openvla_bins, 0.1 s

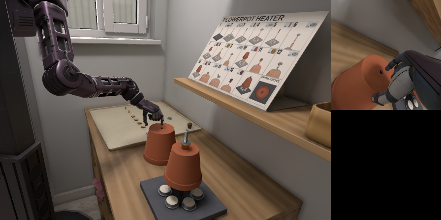R -49 57 884, 12 93 34, 98 -5 -21, 38, tips 12 5 105, 12 74 105, 5 37 62, -9 34 55, -18 33 50. Base. Camera 1319, 5 -93 -37

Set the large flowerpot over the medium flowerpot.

128 129 129 128 128 128 120 128 128 128 128 128 128 128 128 128 128 128 128 128 128 128 128 128 128
